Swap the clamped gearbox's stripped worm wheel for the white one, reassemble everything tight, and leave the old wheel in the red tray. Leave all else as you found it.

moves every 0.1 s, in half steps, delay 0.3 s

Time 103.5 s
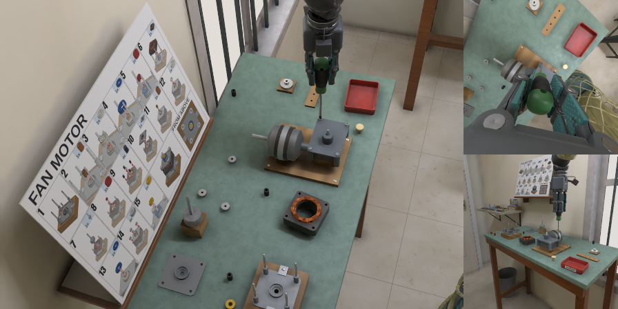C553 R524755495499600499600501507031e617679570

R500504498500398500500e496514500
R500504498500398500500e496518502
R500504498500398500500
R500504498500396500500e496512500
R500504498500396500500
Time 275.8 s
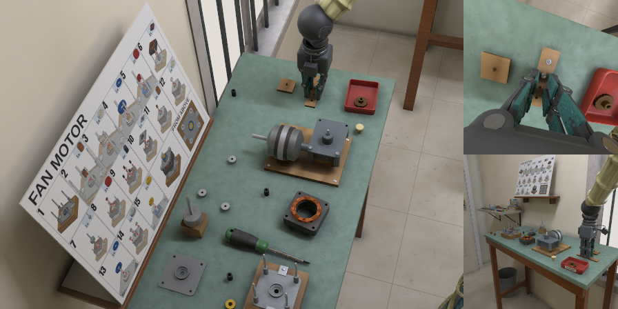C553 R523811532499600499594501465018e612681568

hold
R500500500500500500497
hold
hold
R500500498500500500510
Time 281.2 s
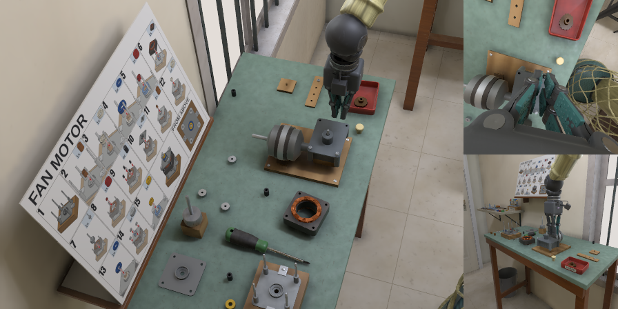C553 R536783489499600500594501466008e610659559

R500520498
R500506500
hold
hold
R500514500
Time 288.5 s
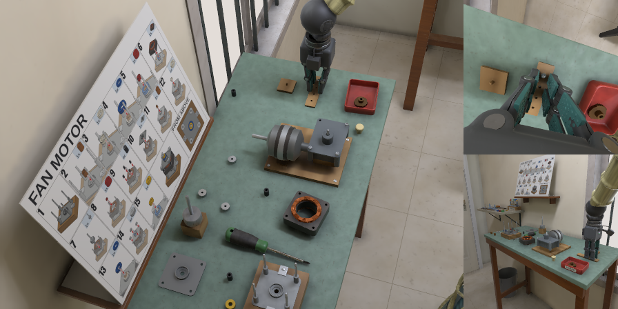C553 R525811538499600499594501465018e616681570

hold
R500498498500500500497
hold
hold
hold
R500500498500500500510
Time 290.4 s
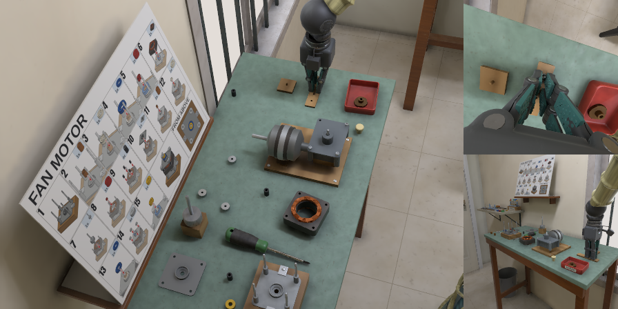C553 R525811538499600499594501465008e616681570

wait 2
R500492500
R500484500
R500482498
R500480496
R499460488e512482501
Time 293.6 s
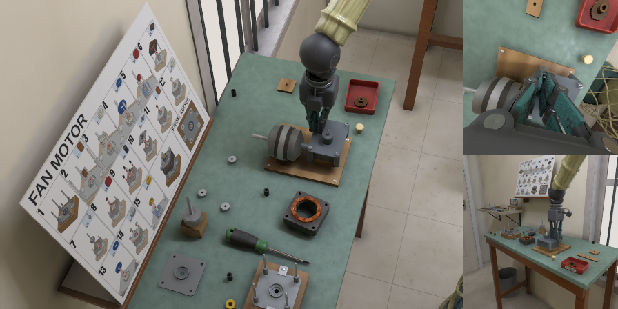C553 R522793490499600499594500466008e597665553

hold
R500496500
hold
hold
hold
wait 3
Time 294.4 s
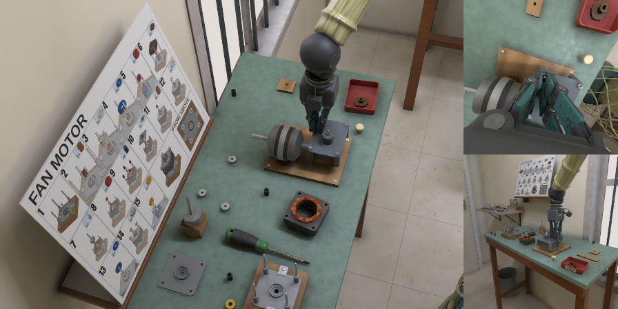C553 R522793490499600499594500466008e597666553

hold
hold
R500500498
hold
hold
hold
R500500500500500500504
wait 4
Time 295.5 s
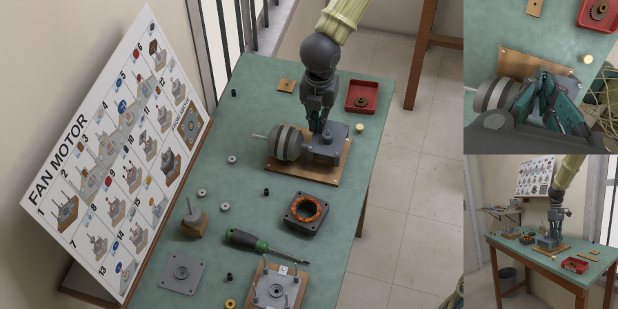C553 R522793490499600499594501466009e597666553

hold
R500488498
R500472498500500500540
R496450492500496500540
R489436483500488500540e510476495
R469450456500470500534e483490481
R452478429500452498500e448506459
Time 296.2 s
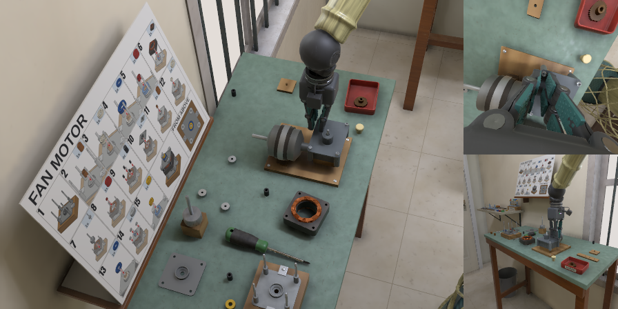C553 R522790490499600499594501466012e598664553

R437502407500442498500e422520440
R430514398500438500500e416530433
R430520394500436502500e416536429
R432524398500436502500e420544428
R430532398498434502500e422552424
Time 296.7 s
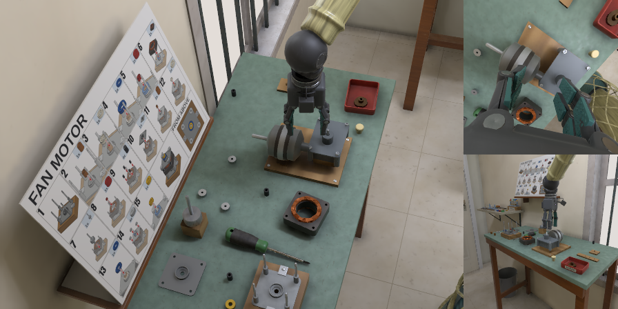C553 R512781476500600499600500498062e589663545

R430538398498434500500e427554422
R432538398500436502500e431558418
R434538400500436502500e437562417
R434538402498436502500e443562415
R437536407498440502500e451558417
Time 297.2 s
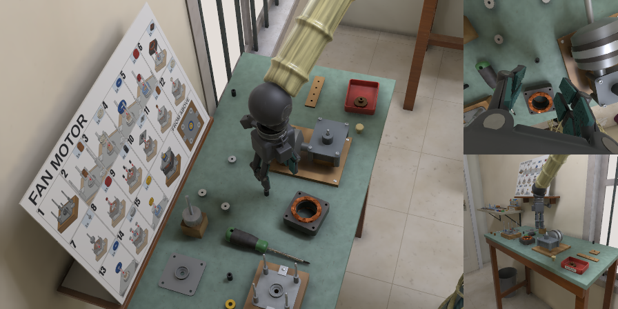C553 R493788448501600499583500556062e567675525

R450530427498454502500e464548432
R467520452500468502500e477534453
R485510479500484502500e491516478
R496502494
hold
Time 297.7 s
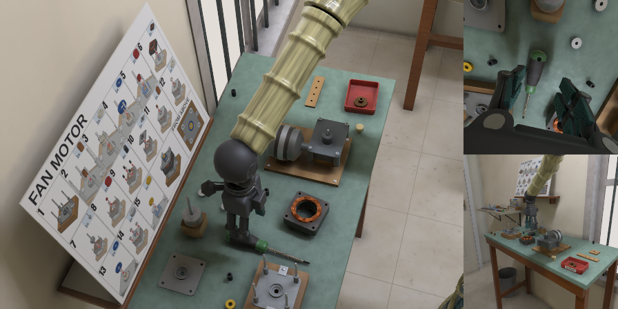C553 R476797423501600499541500591062e553691502

hold
hold
hold
hold
R500500502
hold
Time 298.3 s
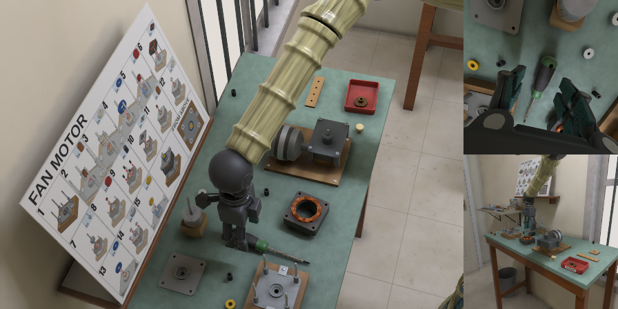C553 R474799421500600499535501594062e551693499

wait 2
R502516502500500500490
R506532504500502502500
R508544504
R506546502500502500500
R504542500e496530496
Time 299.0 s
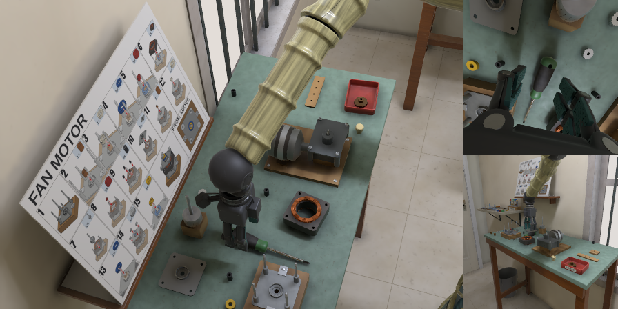C553 R475800421500600499535501594056e551693500

R500530500e498522498
R500514502e500512502
Re500506502
hold
hold
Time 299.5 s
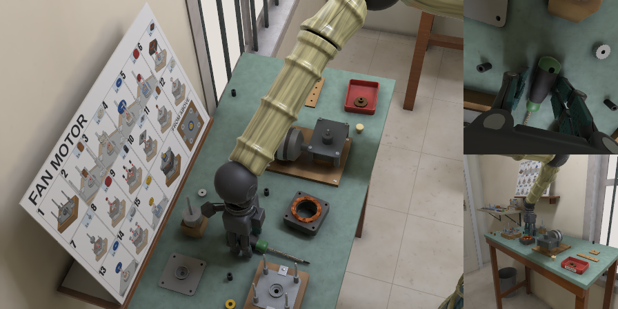C553 R475811422500600499536501593052e550699499

hold
hold
R500498500500500500468
hold
hold
hold
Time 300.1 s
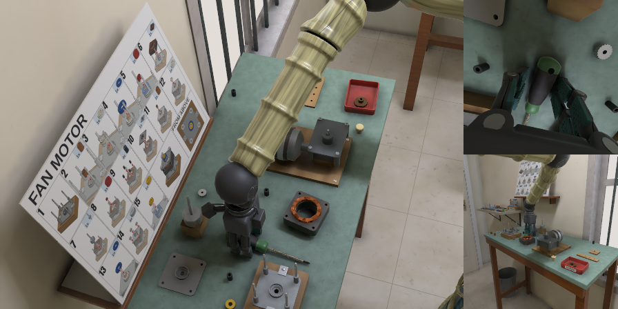C553 R476811422500600499536501593052e550700499

hold
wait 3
R500474500
R504446506500504500500
R518430527504512502500e516440527
R533430548510520503500e524426537
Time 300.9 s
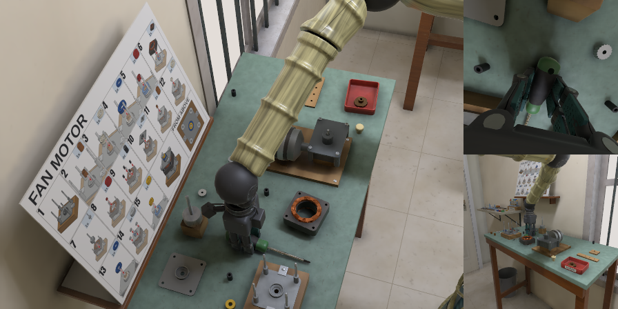C553 R476811422500600499536501593032e550700499

R544438572514528505500e533420546
R553448585518534507500e537420546
R559452591518538507500e541420544
R559452591518538507500e542422540
R559452591518538505500e544426536
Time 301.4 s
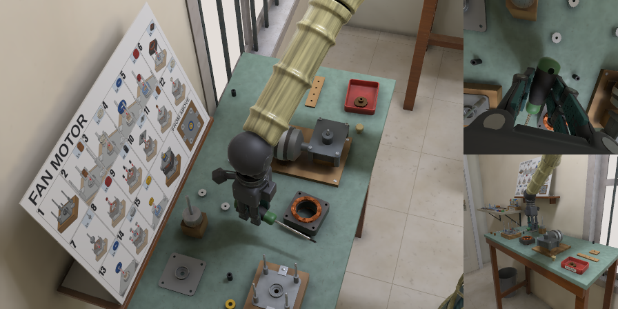C553 R483794434496600507552496585032e556683507

R559452593518538505500e546430533
R559452593520540507500e546434531
R561450593520540507500e548436529
R561450593520538507500e550440527
R559452591518538507500e552444527
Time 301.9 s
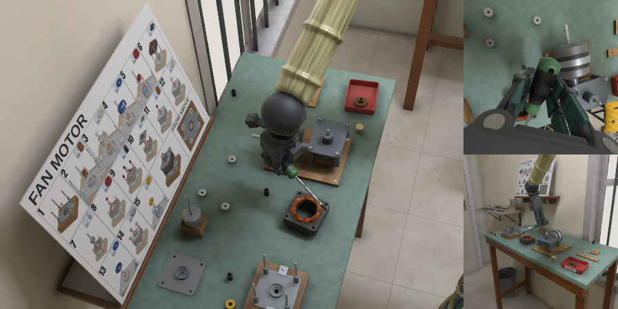C553 R500781459495597525579489560032e568662518

R559452591518540507500e551446523
R559452593518540505500e551450523
R561452593520538505500e553452523
R561452591520538507500e553456523
R561452591520538507500e555458523
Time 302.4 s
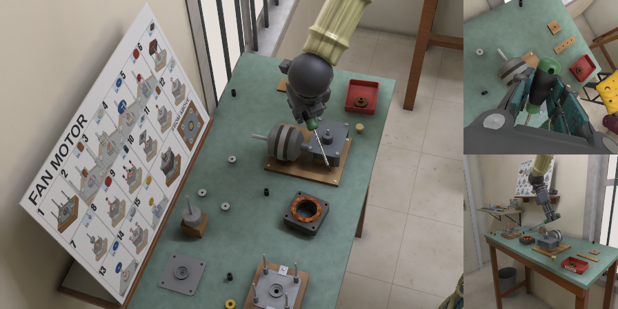C553 R516769483500591542596488526032e582646527

R559450591518540507500e555460521
R559452591518540507500e557464521
R557458587518536507500e553470519
R548480573516532505500e535484516
R537506556514526503500e513500511
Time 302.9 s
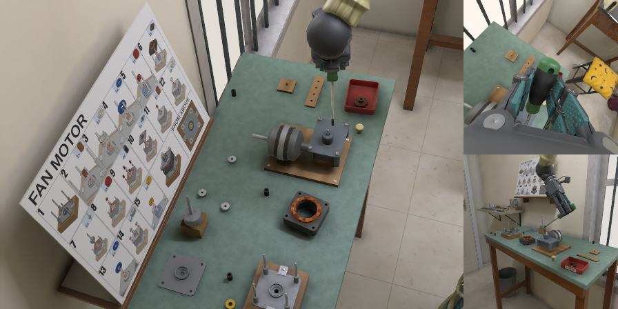C553 R533756508511583555599494489032e598634534

R522544533508514502500e486520507
R509568516504506500500e466534502
R502580504e456542501
R500580498e458546500
R500572492e460544498
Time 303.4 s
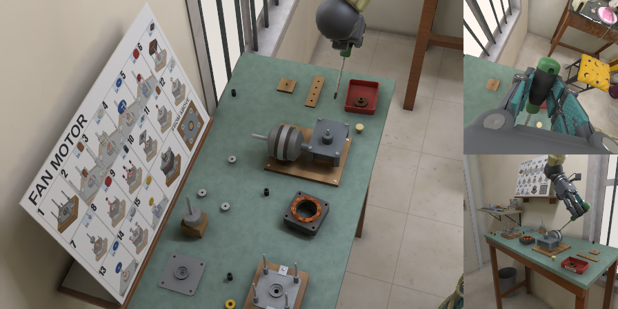C553 R543758523521577560594500467032e606632538

R497562486e462540496
R490542473496500502500
R486520459490500505500
R488496463473500510500e536506538
R495482474453500517500e591508587
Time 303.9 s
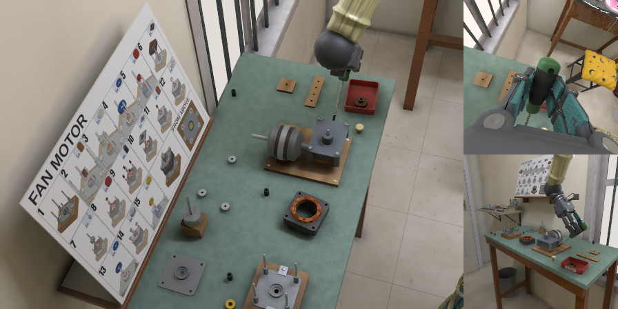C553 R543778522522577560594500466032e594644537

R497476482441500521500e625520613
R495476484437500522500e635538617
R493476480435500522500e637556610
R491478478437500522500e628570599
R493480478439500522500e615584586
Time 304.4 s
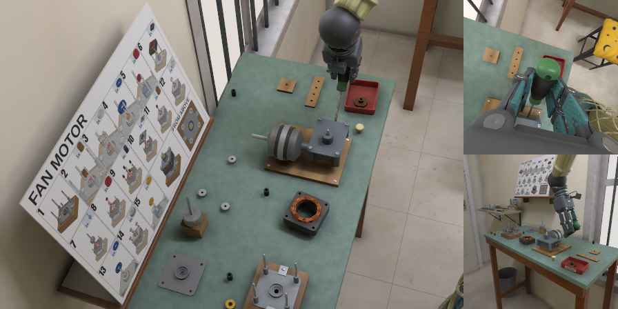C553 R540775514511595530594501466032e607647550

R495482480439500522500
R495486482447500519500
R495490486459502516500
R495492490474502509500
R498496494
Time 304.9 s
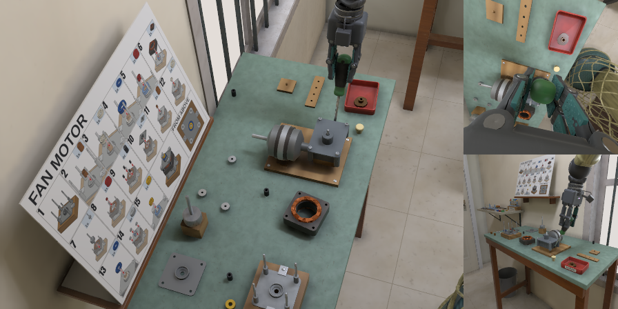C553 R538770509491597476594500466032e638665574

hold
hold
R498480498508496498500
R496458496520490495500
R489442477534474494500e442430461
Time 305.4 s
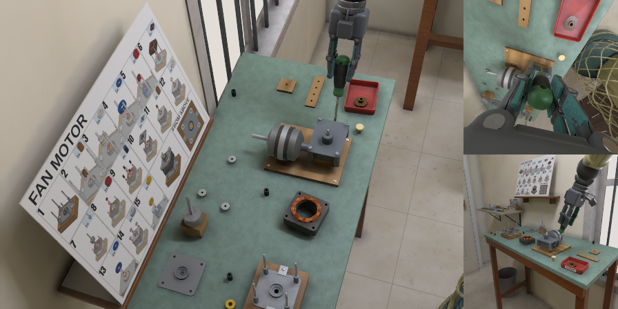C553 R537768508486592462594500466031e646674579

R482438457542454494500e415418445
R479440449544442495500e408416433
R483448453540436498500e422428436
R496466466524428501500e454464463
R507486480508418502500e486500493
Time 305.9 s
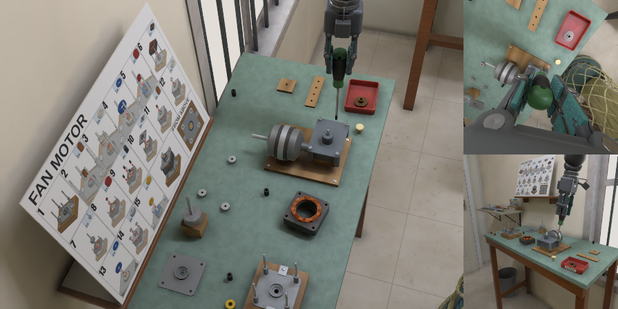C553 R535756502496599485599503490031e635661572

R513498485500410502500e503520510
R513500485500404504500e507524514
R511498483500402502500e505524514
R513498481500402502500e505524514
R511498483498400500500e503522512
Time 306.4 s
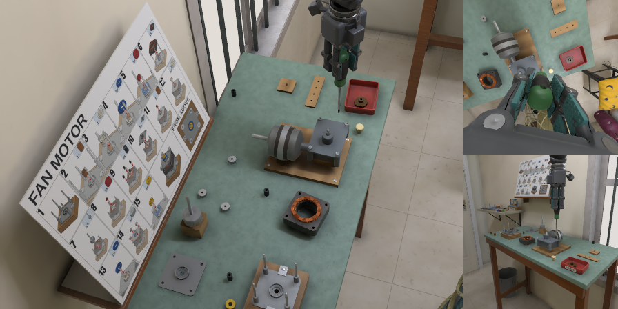C553 R535750495498600499579502562031e626653564

R511500487498402500500e500520508
R509500487498406500500e500520508
R509498485500414500500e498518506
R507498488500436500500e498512504
R506500492500460500500e498508502
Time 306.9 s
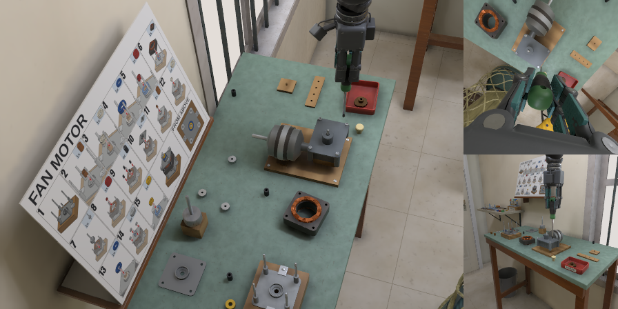C553 R538750491498600497498503600031e626659567

R502498496500480500500
hold
hold
R500500500500500500500
hold
